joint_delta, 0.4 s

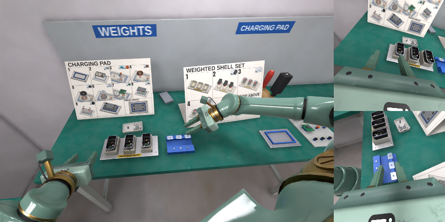R joints 33 77 -54 103 -66 44 -87, 434 -305 85, 31 71 -64, 91 -41 0, 32. L joints 92 37 -126 128 19 -79 -49, 478 96 126, 80 -30 -52, -35 -94 0, 52. Torso joints 337. Base. Head -29 44. Camera 138 -39 576, 63 -34 -70, -48 -88 0

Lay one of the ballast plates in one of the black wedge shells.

R547425458480416483579503 B500500500 E500500
